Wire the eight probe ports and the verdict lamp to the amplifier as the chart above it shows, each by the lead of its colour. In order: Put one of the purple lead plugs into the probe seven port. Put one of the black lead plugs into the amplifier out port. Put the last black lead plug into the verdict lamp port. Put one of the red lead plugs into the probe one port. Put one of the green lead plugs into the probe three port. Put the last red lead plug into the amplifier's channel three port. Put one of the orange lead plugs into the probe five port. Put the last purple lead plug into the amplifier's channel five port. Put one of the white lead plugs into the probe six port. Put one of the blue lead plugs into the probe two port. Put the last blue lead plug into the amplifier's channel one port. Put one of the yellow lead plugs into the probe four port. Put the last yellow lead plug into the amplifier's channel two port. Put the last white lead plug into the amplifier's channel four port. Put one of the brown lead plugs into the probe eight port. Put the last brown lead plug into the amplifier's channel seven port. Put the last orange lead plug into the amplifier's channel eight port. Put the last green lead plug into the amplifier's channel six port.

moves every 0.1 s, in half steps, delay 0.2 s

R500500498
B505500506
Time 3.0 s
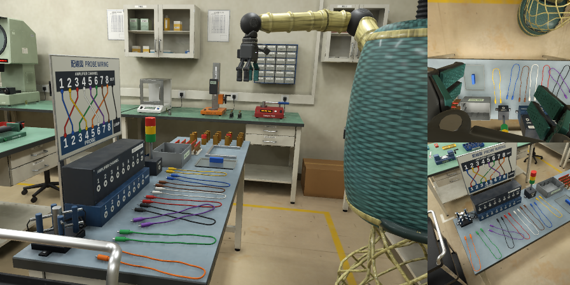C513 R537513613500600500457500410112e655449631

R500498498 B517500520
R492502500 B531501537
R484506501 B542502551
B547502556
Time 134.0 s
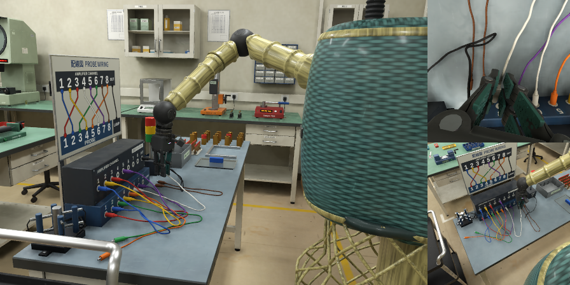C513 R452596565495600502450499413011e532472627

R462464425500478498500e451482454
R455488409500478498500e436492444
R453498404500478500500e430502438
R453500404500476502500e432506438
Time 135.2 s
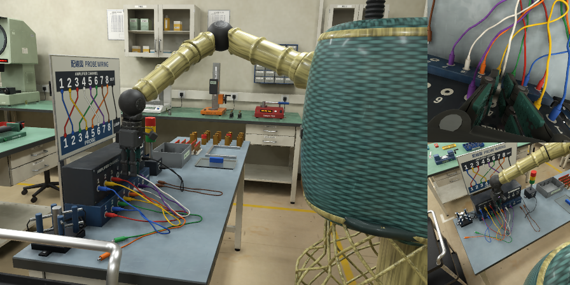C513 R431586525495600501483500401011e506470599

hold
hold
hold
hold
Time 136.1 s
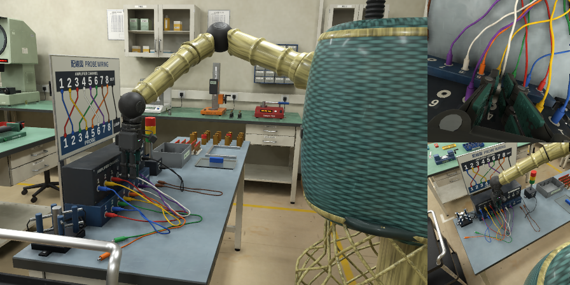C513 R430588525494600501483500401011e505471599

R484498501
R484498502
R482500501
R482500501500498502500
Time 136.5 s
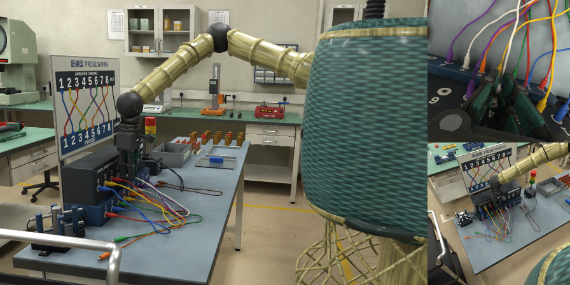C513 R429588525495600501483500401011e504472598

hold
R494500498
R498500498
R502500498
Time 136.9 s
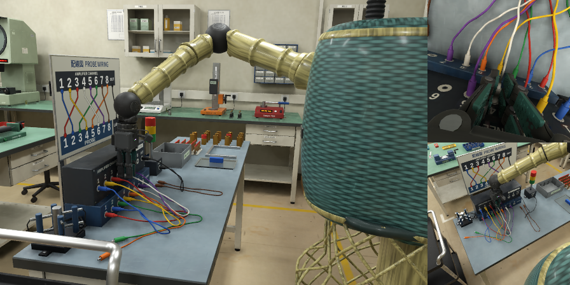C513 R427588526496600501483500401011e504472598

R504500496e502504506
hold
hold
hold
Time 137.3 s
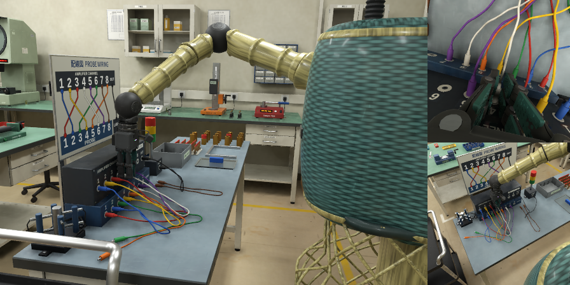C513 R427588526495600501483500401011e504472598

R502498498
R500498498500500500515
hold
hold
hold
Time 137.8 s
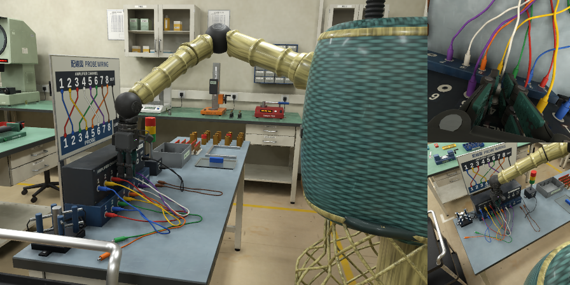C513 R427588526495600501483500401015e504472598

R502496500
R510478502
R520462511
R533464543e543480543
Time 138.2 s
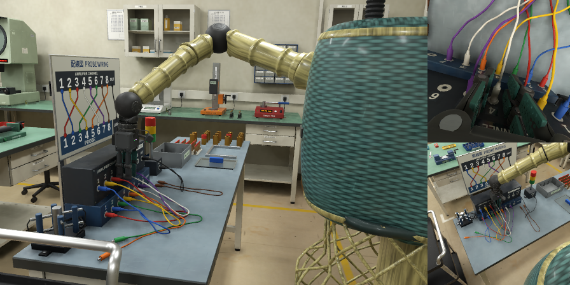C513 R427588525494600501483500401027e504472598

R542480577500502498500e558492566
R543494597e566498572
R541502601500504500500e568502572
R539504597e568506568
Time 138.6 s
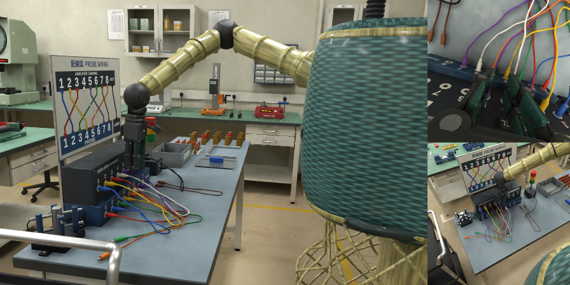C513 R434581535494600501483500401027e513468607

R541504597500502498500e570508564
R541504601500502498500e572510560
R537502597e572510556
R532502575502502500500e557510542
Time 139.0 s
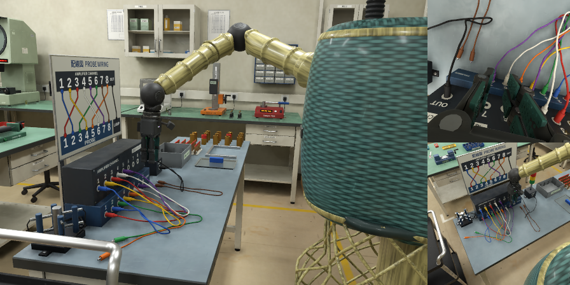C513 R443582557495600501481500402027e529469623

R520500551e539506527
R511500526502502498500
hold
hold
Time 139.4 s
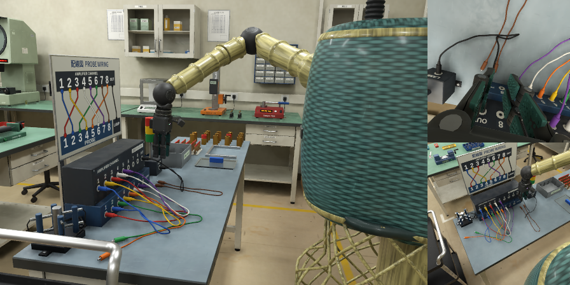C513 R450583574494600501480500402027e542471633

R498500498500500500500
R500502496500500500492
R499512480
R497526466
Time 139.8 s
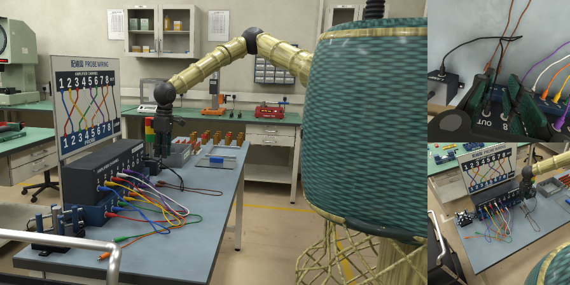C513 R451583575495600501479500402027e543471633

R499540470
R501548484e478522495
R502550494
R502552500
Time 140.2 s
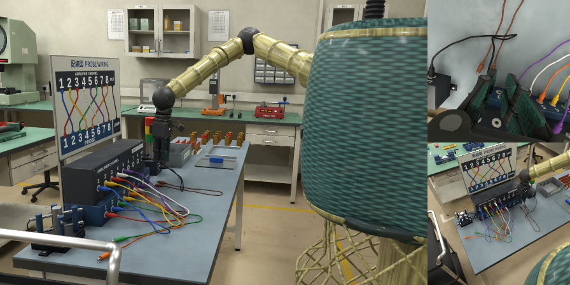C513 R450588570495600502479501402019e537472630

R500552498
R500550498e486526500
R500550500e486530500
R502548502
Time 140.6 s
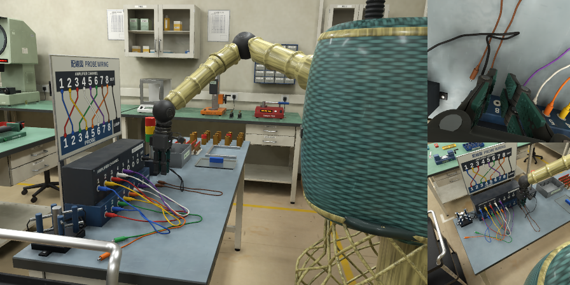C513 R450600570495600501479500402019e533477629

R504538508
R503520516
R505512520
R505512520
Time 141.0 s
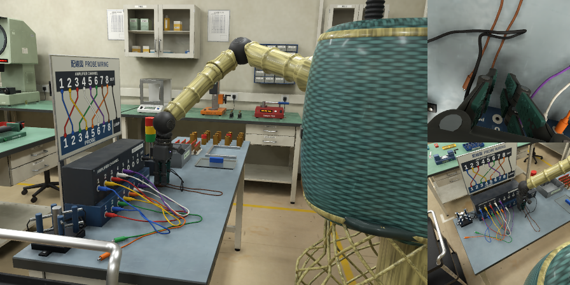C513 R450610571495600502479500402019e530482629

R502518512
R500520504e498518504
R500512498e500512504
R502504500e502500502
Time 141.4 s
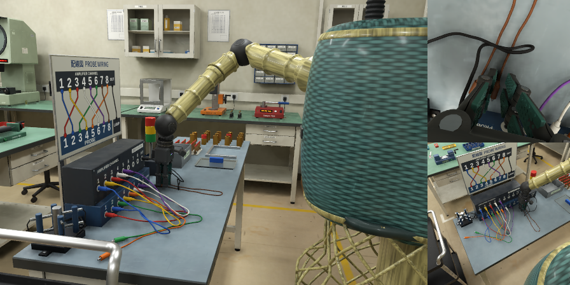C513 R451614575495600501479500402019e531484630

hold
hold
R500500498500500500481
hold
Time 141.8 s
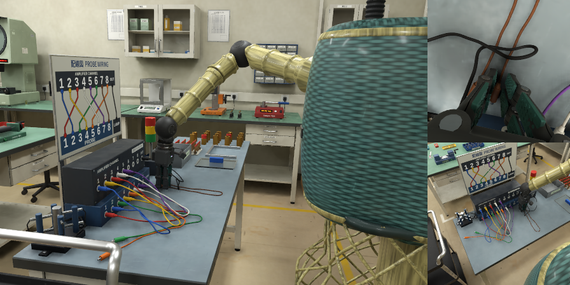C513 R451615575495600501479500402019e531485630

hold
hold
hold
hold
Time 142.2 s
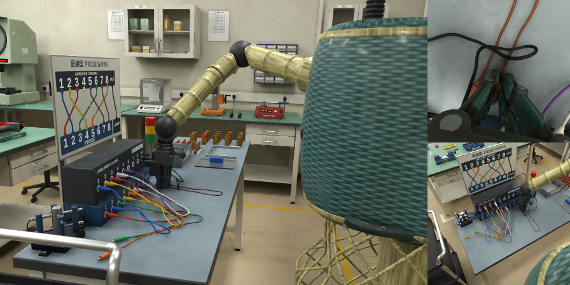C513 R451615575495600501479500402012e531485630

R518498497
R534490493
R532468493
R520446495e532478515
R508430496
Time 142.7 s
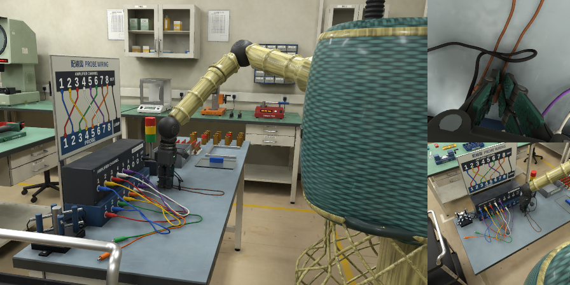C513 R455615574495600502479500402011e533484631

R500420498
R498416498e532464507
R496416498e530468507
R482424491500498500500e510470494
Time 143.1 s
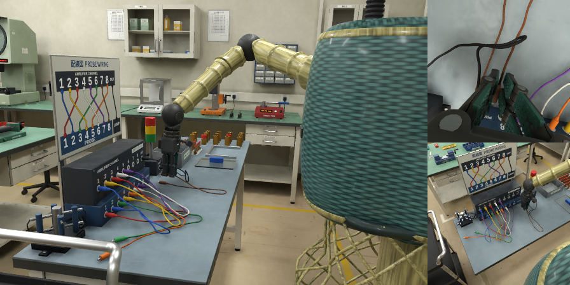C513 R458600573494600501479500402011e540477634

R465438481500496500500e489472482
R447476470500496498500e457490469
R439516466500494498500e435508462
R459554477e443526472
